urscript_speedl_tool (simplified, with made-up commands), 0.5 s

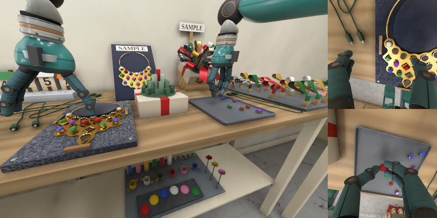R 196 104 423, 0 100 0, 84 0 55, 9, tips 0 -15 146, 12 11 147, -12 11 147. L -256 106 252, -18 98 -4, 94 19 29, 126, tips 0 76 145, 12 -74 147, -12 -74 147. Base. Head -16 23. Camera 1010, 0 38 92, 100 0 0

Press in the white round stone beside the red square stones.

right: speedl(in_tool([0.003, -0.122, -0.036, 0.00, 0.00, -1.33]), a=5)
right: rq_move(255)
right: set_thumb([0.000, 0.000, 0.000])
right: set_index([0.000, 0.000, 0.000])
right: set_middle([0.000, 0.000, 0.000])
left: speedl(in_tool([-0.043, -0.063, -0.092, 0.00, 0.00, 0.00]), a=5)
left: rq_move(0)
left: set_thumb([0.000, 0.000, 0.000])
left: set_index([0.000, 0.000, 0.000])
left: set_middle([0.000, 0.000, 0.000])
set_base([0.000, 0.000, 0.000])
set_head([0.00, 0.00])
